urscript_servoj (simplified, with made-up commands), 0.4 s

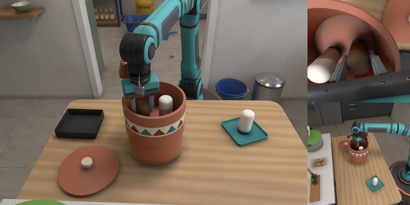R joints 28 11 83 0 86 142, 683 -334 197, -1 0 -100, 17 -99 0, 46. Camera 1308 -346 705, -79 7 -61, 11 99 -3
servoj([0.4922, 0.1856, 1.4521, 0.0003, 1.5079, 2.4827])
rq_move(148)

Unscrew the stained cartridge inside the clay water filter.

servoj([0.4939, 0.1839, 1.4510, 0.0061, 1.5060, 1.4712])
rq_move(171)
